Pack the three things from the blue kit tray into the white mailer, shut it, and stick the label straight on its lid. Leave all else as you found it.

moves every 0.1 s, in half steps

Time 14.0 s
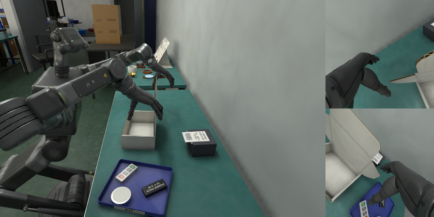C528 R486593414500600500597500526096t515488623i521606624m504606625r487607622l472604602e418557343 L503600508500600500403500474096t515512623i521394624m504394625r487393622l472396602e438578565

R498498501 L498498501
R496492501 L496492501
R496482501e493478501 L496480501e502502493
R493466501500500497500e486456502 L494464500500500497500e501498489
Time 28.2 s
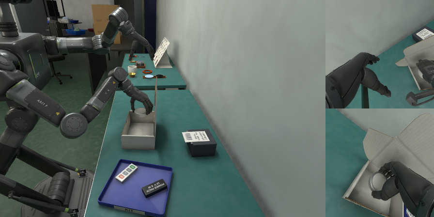C528 R475620472500600500600500500063t515510624i521587626m504588625r487582622l472583609e415604409 L474559506500600500402500479096t515512623i521394624m504394625r487393622l472396602e407553553

R500540500
R498570501
R498586501
R500588500e478522493
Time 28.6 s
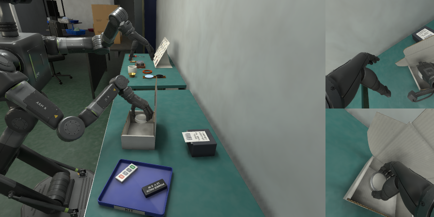C528 R476630472500600500600500499063t515510624i521587626m504588625r487582622l472583609e411609408 L474559506500600500402500479096t515512623i521394624m504394625r487393622l472396602e407553553

R500574500500500500500
R500550500
R497528500t500522497i500488499m501491499
Rt500507500i500496500m500497500r500499500
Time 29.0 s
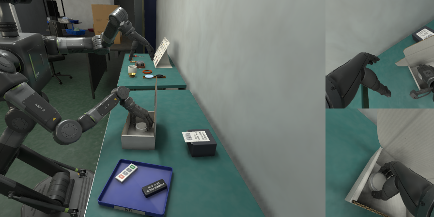C528 R476644472500600500600500499063t515510624i521587626m504588625r487582622l472583609e408611407 L474559506500600500402500479096t515512623i521394624m504394625r487393622l472396602e407553553

Rt500499500i500501500m500501500r500501500
Rt500499500i500502500r500502500l500502500
Rt500499500i500502500m500502500r500503500l500503500
Rt500499500i500502500m500503500r500503500l500503500
Rt500494500i500505500m500506500r500507500l500507499
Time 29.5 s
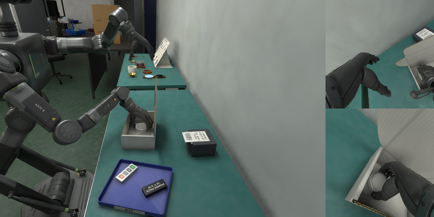C528 R476644472500600500600500499069t515507624i521590626m504591625r487585622l472586609e408611407 L474559506500600500402500479096t515512623i521394624m504394625r487393622l472396602e407553553

Rt500489500i500508500m500507500r500511500l500510497
R498498501t500492500i500505500m500504500l500508498
Rt500496500i500501500m501500500
Rt500501500m500498500
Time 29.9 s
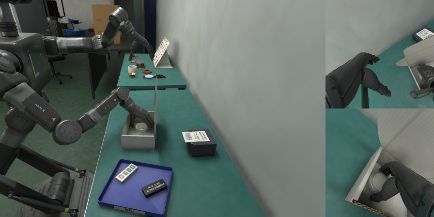C528 R476644472500600500600500499084t515498625i521596626m504597625r487595622l472596607e408611407 L474559506500600500402500479096t515512623i521394624m504394625r487393622l472396602e407553553

Rm500498500
hold
hold
R499482498
R499464498
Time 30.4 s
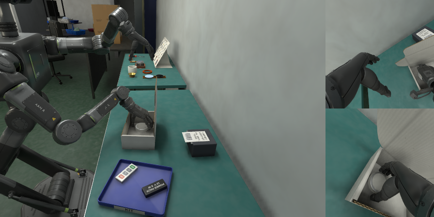C528 R476644472500600500600500499081t515499625i521595626m504595625r487595622l472596607e408611407 L474559506500600500402500479096t515512623i521394624m504394625r487393622l472396602e407553553

R500436500
R497416500500502500500t500502500i500498500m500497500r500498500l500498501
R494406490500504500500t500508500i500492500m500492500r500492500l500493503
R490412474498506501500t500511500i500489500m500488500r500489500l500489502
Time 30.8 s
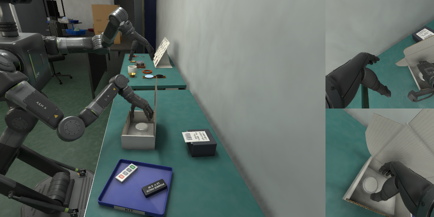C528 R476626471500600500600500497072t515503625i521590626m504590625r487591622l472592608e412607408 L474559506500600500402500479096t515512623i521394624m504394625r487393622l472396602e407553553

R485438447498514501500t500511500i500489500m500488500r500489500l500489502e512484471
R481462421500522500500t500502500i500499500m500499500r500495500l500496500
R480482398500526500500t501511500i500495500m500497500r500496500l500498500
R483492387500528500500t500502500i500497500m500498500
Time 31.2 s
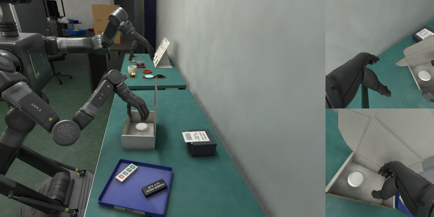C528 R472619453500600500598500482055t515513625i521583626m504583625r487582622l472584609e412606399 L474559506500600500402500479096t515512623i521394624m504394625r487393622l472396602e407553553

R491496380498532501500t500503500
R498496379498534501500t500507499i500495499m500496499
R508496376498534501500t500499500i500499500m500499500e476490433
R515498375500534500500t500499500e477486435
